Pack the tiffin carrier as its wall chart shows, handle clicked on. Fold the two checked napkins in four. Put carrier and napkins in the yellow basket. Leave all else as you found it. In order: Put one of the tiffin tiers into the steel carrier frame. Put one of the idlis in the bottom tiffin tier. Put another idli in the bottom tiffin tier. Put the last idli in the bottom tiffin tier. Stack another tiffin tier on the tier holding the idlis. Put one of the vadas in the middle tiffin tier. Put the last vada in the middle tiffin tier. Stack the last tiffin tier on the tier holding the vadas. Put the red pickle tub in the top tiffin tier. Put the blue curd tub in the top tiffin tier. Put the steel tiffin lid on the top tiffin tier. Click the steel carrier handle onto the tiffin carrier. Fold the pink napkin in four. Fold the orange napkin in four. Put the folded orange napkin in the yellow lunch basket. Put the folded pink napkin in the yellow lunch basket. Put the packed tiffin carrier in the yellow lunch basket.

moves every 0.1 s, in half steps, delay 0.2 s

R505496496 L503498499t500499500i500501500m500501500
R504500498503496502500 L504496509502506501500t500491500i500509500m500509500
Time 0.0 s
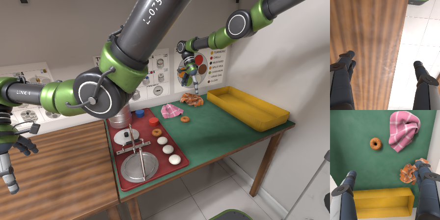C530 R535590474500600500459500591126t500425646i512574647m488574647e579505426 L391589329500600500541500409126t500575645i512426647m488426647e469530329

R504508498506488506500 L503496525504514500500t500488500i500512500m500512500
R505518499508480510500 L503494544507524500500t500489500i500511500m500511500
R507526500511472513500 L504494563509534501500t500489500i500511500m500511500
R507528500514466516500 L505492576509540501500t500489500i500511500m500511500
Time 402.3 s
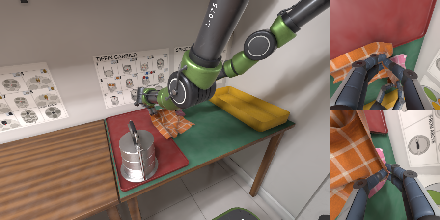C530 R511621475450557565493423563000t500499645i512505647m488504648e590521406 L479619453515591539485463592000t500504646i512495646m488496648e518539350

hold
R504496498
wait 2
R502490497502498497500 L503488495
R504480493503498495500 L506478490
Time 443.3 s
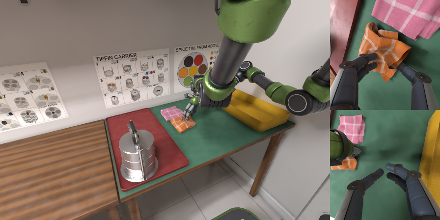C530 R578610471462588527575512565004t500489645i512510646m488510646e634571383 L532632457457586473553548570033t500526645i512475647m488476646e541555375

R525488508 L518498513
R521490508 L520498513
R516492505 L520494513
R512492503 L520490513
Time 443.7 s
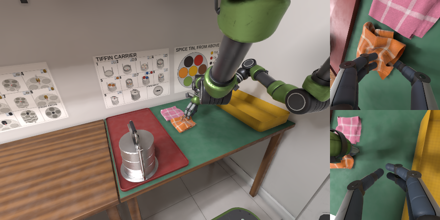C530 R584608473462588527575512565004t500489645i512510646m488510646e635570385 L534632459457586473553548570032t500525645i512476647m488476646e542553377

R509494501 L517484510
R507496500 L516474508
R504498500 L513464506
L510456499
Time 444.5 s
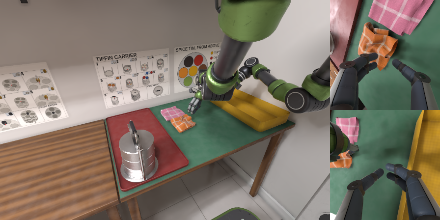C530 R587607474462589527575512565004t500489645i512510646m488510646e635570386 L539624462457586474553548570032t500525645i512476647m488476646e545552379

hold
L499498497
hold
L491486495502500497500
L476468493504502490500
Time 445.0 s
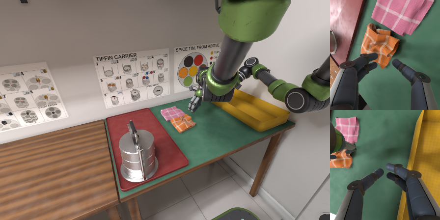C530 R587607474462589527575512565004t500489645i512510646m488510646e635570386 L540622462457586473553548570032t500525645i512476647m488476646e545552379

L455444489505506484500
L435422484508508479500
L414418480510510476500
L398426475512510472500
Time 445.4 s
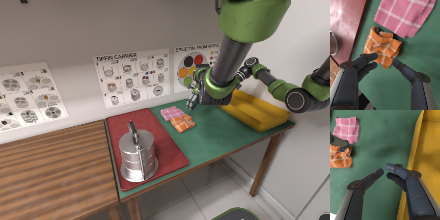C530 R587607474462589527575512565004t500489645i512510646m488510646e635570386 L535616461461589476557544570032t500525645i512476647m488476646e542554376

L384446471513512471500
R499498497 L376468469514512469500
L372484468516510470500
L370496467516510470500
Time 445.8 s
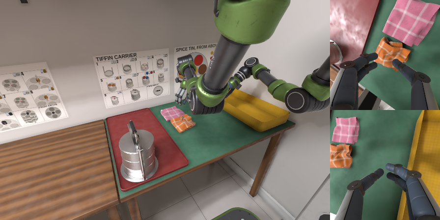C530 R587607474462589527575512565004t500489645i512510646m488510646e635570386 L519605457475596485567529568032t500525645i512476647m488476646e533559369

L370498467515510472500
L370502467515510472500
L370502467515510472500
L370502467515510472500
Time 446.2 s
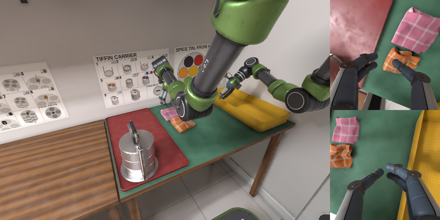C530 R587607474462589527575512565004t500489645i512510646m488510646e635570386 L498604453491599494575510566032t500525645i512476647m488476646e522560364

L370502467515510472500
L370502467515510472500
L371502466515510472500
L370502467517510473500
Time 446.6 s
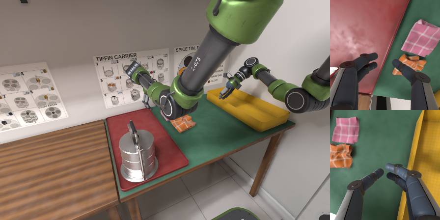C530 R587607474462589527575512565004t500489645i512510646m488510646e635570386 L477605448508600503579492561032t500525645i512476647m488476646e509557364

L385500470515508476500
L409500477511506481500
L442498483507504488500
L471498489504502493500
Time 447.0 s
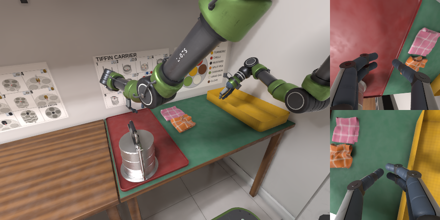C530 R586607474462589527575512565004t500489645i512510646m488510646e635570386 L456606443524597511579475556032t500525645i512476647m488476646e493547366

hold
hold
hold
hold
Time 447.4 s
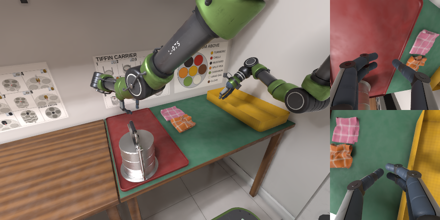C530 R586607474462589527575512565004t500489645i512510646m488510646e635570386 L451606442528595513578470554032t500525645i512476647m488476646e484539368

hold
hold
L504496498
L505496499
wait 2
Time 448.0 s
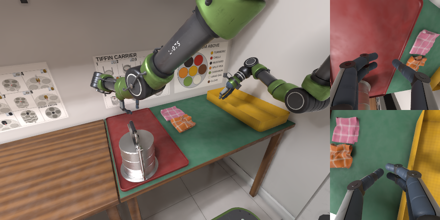C530 R586607474462589527575512565004t500489645i512510646m488510646e635570386 L451606442528595513579470554032t500525645i512476647m488476646e484539368

hold
hold
R476500490498504496500t500491500i500509500m500509500
R449502480496506491500t500483500i500517500m500517500
R414504468493510484500
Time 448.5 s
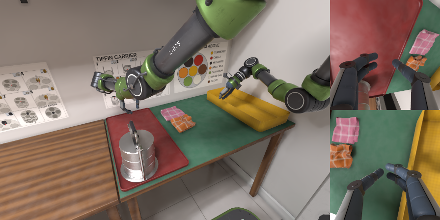C530 R586607474462589527575512565004t500489645i512510646m488510646e635570386 L451606442528595513579470554032t500525645i512476647m488476646e485540368

R392506462492512479500
R376506457491514476500m500504500
R372506457491514473500
R370506456491514473500
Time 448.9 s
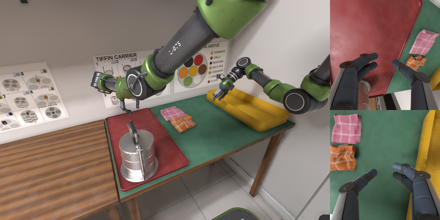C530 R575608470471592526579508561035t500473645i512525646m488526646e632570385 L451606442528595513579470554032t500525645i512476647m488476646e485540368

R370506456490514475500
R371508454491514476500
R371508454491514476500
R371508454491514476500
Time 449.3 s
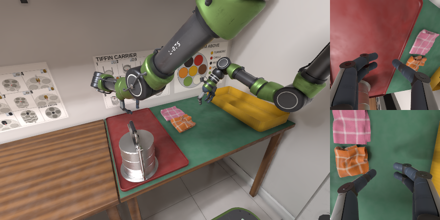C530 R554609463488597522584498554038t500472645i512527646m488527646e623568389 L451606442528595513579470554032t500525645i512476647m488476646e485540368

R373508455490514475500
R374516456490516475500
R379530456490516475500
R393554460491514480500
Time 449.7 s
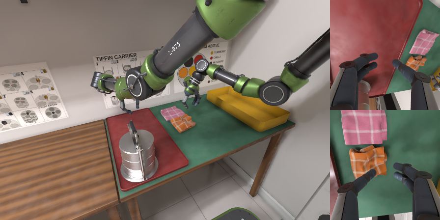C530 R532611456504598517587488547038t500472645i512527646m488527646e608562395 L451606442528595513579470554032t500525645i512476647m488476646e485540368

R413574466493510489500
R441576473495506497500
R465562481497504501500
R485538491
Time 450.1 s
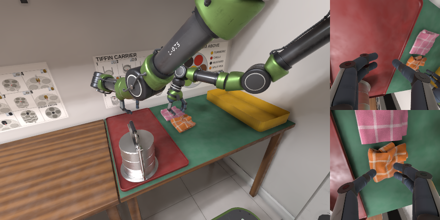C530 R514619449518598510589479541038t500472645i512527646m488527646e590551400 L451606442528595513579470554032t500525645i512476647m488476646e485540368

R496518495499502502500
hold
hold
hold
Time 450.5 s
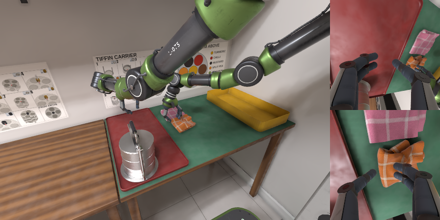C530 R509627447519598509590479539038t500472645i512527646m488527646e584545402 L451606442528595513579470554032t500525645i512476647m488476646e485540368

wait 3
R505496499
R508496498
hold
hold
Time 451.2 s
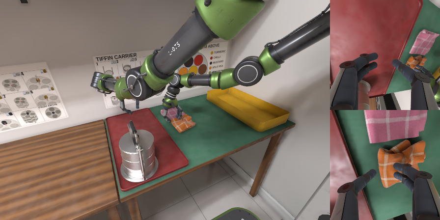C530 R509628447519598508590480539038t500472645i512527646m488527646e584545402 L451606442528595513579470554032t500525645i512476647m488476646e485540368

R503498499
hold
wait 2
R503504499
R503508499
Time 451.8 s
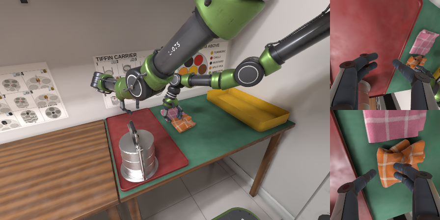C530 R509628447519598508590480539038t500472645i512527646m488527646e584546402 L451606442528595513579470554032t500525645i512476647m488476646e485540368

R504512498
R504512498
R504514498
R504512498
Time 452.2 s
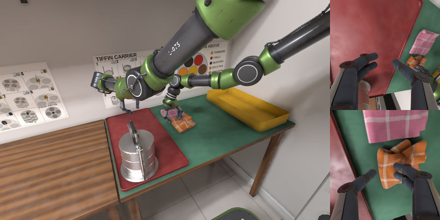C530 R509629447519598508590480539038t500472645i512527646m488527646e583545403 L451606442528595513579470554032t500525645i512476647m488476646e485540368

R504514498e490492508
R503512499
R503512499
R503510499
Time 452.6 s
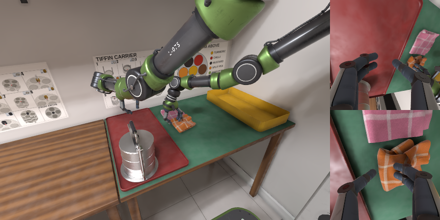C530 R509632447519598508590480539038t500472645i512527646m488527646e583544403 L451606442528595513579470554032t500525645i512476647m488476646e485540368

R504512498
R504512498
R504512498
R504512498
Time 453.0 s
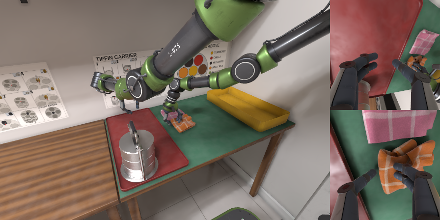C530 R509634447519598508590480539038t500472645i512527646m488527646e581543404 L451606442528595513579470554032t500525645i512476647m488476646e485541368

R504508498
hold
R505496499
hold
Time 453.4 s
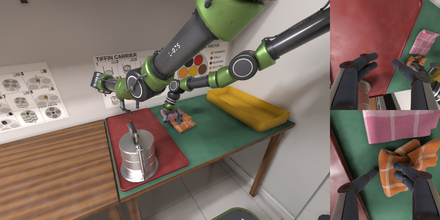C530 R509636447518598508590480539036t500473645i512527646m488527646e579540406 L451606442528595513579470554032t500525645i512476647m488476646e485541368

hold
Rt500499501
hold
Rt500499501
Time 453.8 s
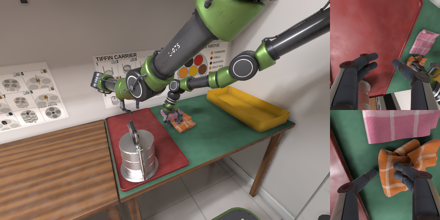C530 R509636447518598508590480539037t500472645i512527646m488527646e579540405 L451606442528595513579470554032t500525645i512476647m488476646e485541368

Rt500507500i500493500m500493500
R507498497501498498500t500502499i500499500m500499500
R510498499t500509498i500494499m500494499
R510498499t500516494i500488496m500488496
R512498500t500522492i500483495m500483495
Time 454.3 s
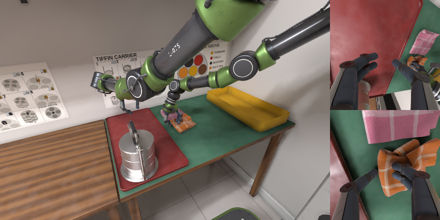C530 R509636447519598508590479539031t500476645i512524647m488524646e580540405 L451606442528595513579470554032t500525645i512476647m488476646e485541368

R512498500i500485496m500486496
R513498501t500511496i500490497m500490497
R512498503t500507498i500492498m500492498
R511498502
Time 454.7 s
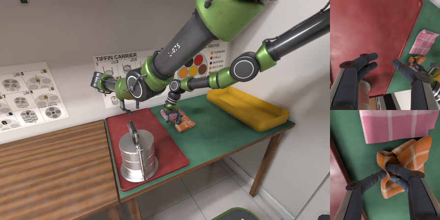C530 R510636448519598509589479540000t500495639i512509643m488510642e580541405 L451606442528595513579470554032t500525645i512476647m488476646e485541368

Rt500505499i500494499m500494499
Rt500502501i500497500m500497500
Rt500499502i500499501m500499501
Rt500498502i500500501m500500501
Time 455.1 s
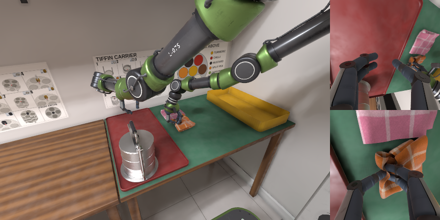C530 R511636448519598509589479540000t500495640i512509644m488509643e582542405 L451606442528595513579470554032t500525645i512476647m488476646e485541368

Rt500497502i500501501m500501501
Rt500496502
Rt500496502i500502501m500501501
Rt500496502m500502501
hold
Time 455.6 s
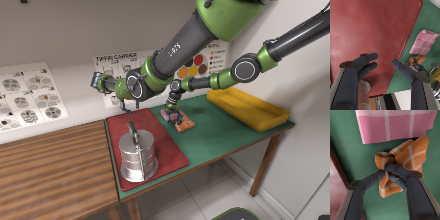C530 R511636448519598509589479540001t500492643i512510645m488510645e582542405 L451606442528595513579470554032t500525645i512476647m488476646e485541368

Ri500501501
hold
Rt500499501
Ri500501500
Rt500504498i500497498m500497499
Rt500512495i500491496m500491497
Rt500518491i500486494m500486494
hold
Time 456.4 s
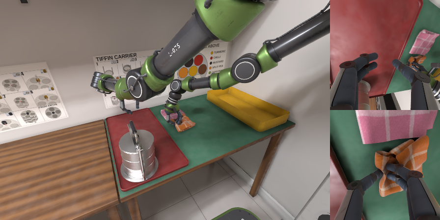C530 R511636448519598509589479540005t500489645i512511646m488511646e582542405 L451606442528595513579470554032t500525645i512476647m488476646e485541368

Rt500515492i500488495m500487494
hold
hold
R505490499
R505482499
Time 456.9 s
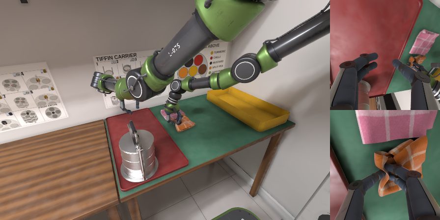C530 R511636448519598509589479540000t500494643i512507644m488509645e582542405 L451606442528595513579470554032t500525645i512476647m488476646e485541368

R507472500
R507466500
R509462501
R513464501
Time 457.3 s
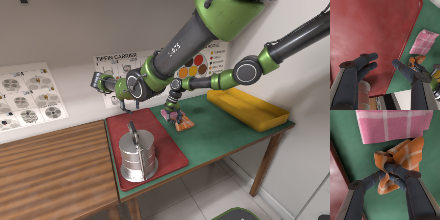C530 R512634449519598509589479540000t500494643i512507644m488508645e583545404 L451606442528595513579470554032t500525645i512476647m488476646e485541368

R515464502
R517464503
R518464504
R520466505
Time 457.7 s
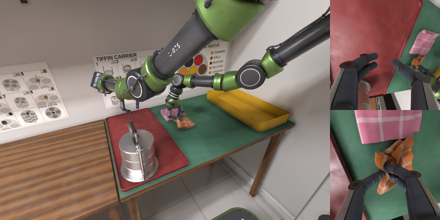C530 R513628449519598509589479540000t500494643i512507644m488508645e587548402 L451606442528595513579470554032t500525645i512476647m488476646e485541368

R522468506
R522466506
R522468506
R520468505
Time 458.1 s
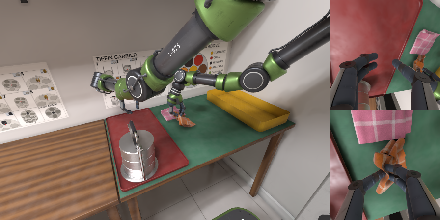C530 R516622450519598509589479540000t500494643i512507644m488508645e590551401 L451606442528595513579470554032t500525645i512476647m488476646e485541368

R516472505
R512480503
R509488501
hold
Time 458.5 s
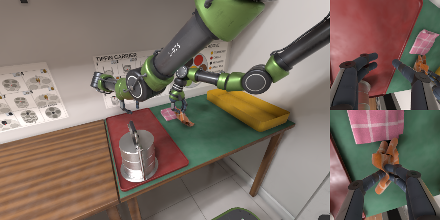C530 R519618451519598509589479540000t500494643i512507644m488508645e593553400 L451606442528595513579470554032t500525645i512476647m488476646e485541368

hold
hold
R508488502
R514478504503498499500
R519466507
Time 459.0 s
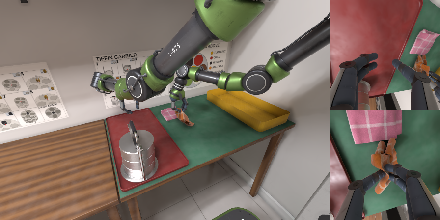C530 R519617451519598509589479540000t500494643i512507644m488508645e593554400 L451606442528595513579470554032t500525645i512476647m488476646e485541368

R523460509505496499500
R526454511
R528454512505496499500
R528454515505494499500
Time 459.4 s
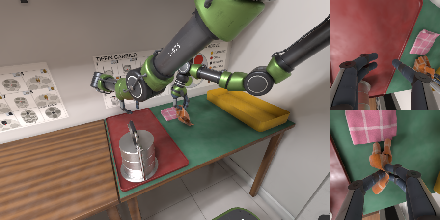C530 R522612453519597511589478541000t500494643i512507644m488508645e595555400 L451606442528595513579470554032t500525645i512476647m488476646e485541368

R528454515508490498500
R530454516512486500500
R532456517515482502500
R533458518517480503500
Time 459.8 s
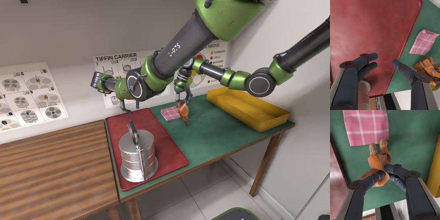C530 R526604456519597515587476543000t500494643i512507644m488508645e597556400 L451606442528595513579470554032t500525645i512476647m488476646e485541368

R532458520518478502500
R532458520518478502500
R531462519518478502500
R526468516515482502500
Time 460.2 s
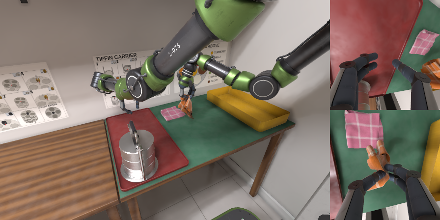C530 R531597459515595527582473551000t500494643i512507644m488508645e601559398 L451606442528595513579470554032t500525645i512476647m488476646e485541368

R522476511511486502500
R513484506
hold
hold
